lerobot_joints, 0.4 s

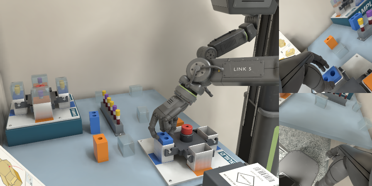R joints -51 12 -14 120 3 -51 22, 118 -128 838, -39 22 -90, 92 1 -39, 81, tips 13 -10 103, 18 89 104, 3 90 105, -11 90 102, -24 88 86. L joints -33 36 -9 122 -6 -57 57, 319 297 908, 1 -2 -100, -94 -35 0, 34, tips 13 -16 105, 20 -62 105, 5 -62 105, -9 -36 47, -18 -35 43. Torso joints 919. Base. Camera 383 956 1287, 1 -93 -36, -100 -1 0
{"right_j1.pos": -51.3, "right_j2.pos": 11.9, "right_j3.pos": -13.7, "right_j4.pos": 119.9, "right_j5.pos": 3.0, "right_j6.pos": -50.9, "right_j7.pos": 21.7, "right_grip.pos": 100, "right_thumb_x.pos": 12.6, "right_thumb_y.pos": -10.4, "right_thumb_z.pos": 103.3, "right_index_x.pos": 17.7, "right_index_y.pos": 89.0, "right_index_z.pos": 104.3, "right_middle_x.pos": 3.3, "right_middle_y.pos": 89.6, "right_middle_z.pos": 105.3, "right_ring_x.pos": -10.5, "right_ring_y.pos": 89.9, "right_ring_z.pos": 102.2, "right_little_x.pos": -23.6, "right_little_y.pos": 87.9, "right_little_z.pos": 85.7, "left_j1.pos": -32.5, "left_j2.pos": 36.4, "left_j3.pos": -8.8, "left_j4.pos": 122.4, "left_j5.pos": -5.5, "left_j6.pos": -56.6, "left_j7.pos": 57.3, "left_grip.pos": 42, "left_thumb_x.pos": 12.6, "left_thumb_y.pos": -15.9, "left_thumb_z.pos": 104.6, "left_index_x.pos": 20.1, "left_index_y.pos": -62.3, "left_index_z.pos": 105.5, "left_middle_x.pos": 5.1, "left_middle_y.pos": -62.3, "left_middle_z.pos": 105.3, "left_ring_x.pos": -8.8, "left_ring_y.pos": -36.1, "left_ring_z.pos": 47.0, "left_little_x.pos": -18.4, "left_little_y.pos": -35.0, "left_little_z.pos": 42.7, "t1.pos": 919.5, "forward.pos": 0.0, "left.pos": 0.0, "turn_left.pos": 0.0}

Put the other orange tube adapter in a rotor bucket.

{"right_j1.pos": -51.3, "right_j2.pos": 11.9, "right_j3.pos": -13.7, "right_j4.pos": 119.9, "right_j5.pos": 3.0, "right_j6.pos": -51.0, "right_j7.pos": 21.7, "right_grip.pos": 100, "right_thumb_x.pos": 12.5, "right_thumb_y.pos": -10.3, "right_thumb_z.pos": 103.3, "right_index_x.pos": 17.8, "right_index_y.pos": 89.0, "right_index_z.pos": 104.3, "right_middle_x.pos": 3.3, "right_middle_y.pos": 89.6, "right_middle_z.pos": 105.3, "right_ring_x.pos": -10.6, "right_ring_y.pos": 89.9, "right_ring_z.pos": 102.2, "right_little_x.pos": -23.7, "right_little_y.pos": 87.8, "right_little_z.pos": 85.8, "left_j1.pos": -26.1, "left_j2.pos": 48.9, "left_j3.pos": -12.4, "left_j4.pos": 121.1, "left_j5.pos": 9.4, "left_j6.pos": -49.6, "left_j7.pos": 46.2, "left_grip.pos": 84, "left_thumb_x.pos": 12.6, "left_thumb_y.pos": 0.8, "left_thumb_z.pos": 104.6, "left_index_x.pos": 20.1, "left_index_y.pos": -79.3, "left_index_z.pos": 105.5, "left_middle_x.pos": 5.1, "left_middle_y.pos": -79.4, "left_middle_z.pos": 105.4, "left_ring_x.pos": -8.8, "left_ring_y.pos": -34.6, "left_ring_z.pos": 52.5, "left_little_x.pos": -17.4, "left_little_y.pos": -33.7, "left_little_z.pos": 48.3, "t1.pos": 919.5, "forward.pos": 0.0, "left.pos": 0.0, "turn_left.pos": 0.0}
